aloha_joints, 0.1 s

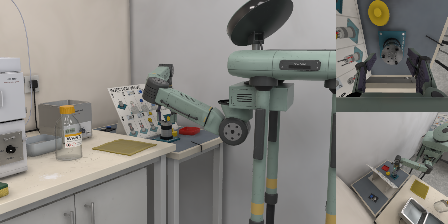R joints -6 111 85 81 70 98 24, 668 -343 110, 0 0 -100, -98 21 0, 78. Torso joints 594. Base. Camera -141 1464 477, 40 -90 -16, -91 -40 0
[-0.099, 1.940, 1.482, 1.420, 1.214, 1.707, 0.422, 0.65, 0.594, 0.000, 0.000, 0.000]

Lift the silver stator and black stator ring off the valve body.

[-0.107, 1.914, 1.503, 1.456, 1.236, 1.673, 0.406, 0.65, 0.594, 0.000, 0.000, 0.000]
